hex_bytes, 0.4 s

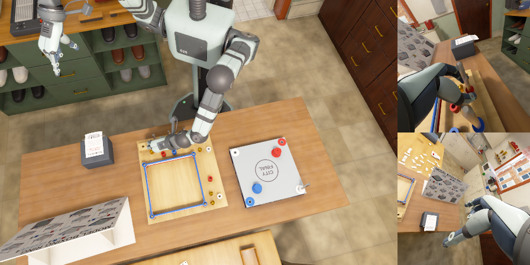R -391 603 496, 0 100 0, -38 0 -92, 61, tips 13 -11 103, 13 89 104, 5 36 63, -8 34 55. L -200 1066 427, -24 85 47, 90 1 44, 34, tips 12 -16 104, 20 -63 106, 6 -63 105, -8 -34 55. Base. Camera 1137, -1 92 40, 100 1 0

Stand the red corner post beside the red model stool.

8008008008008008003DE8008008008008008008008008008008008007858018C6800800800953800800800800800800800800800800800800800800800
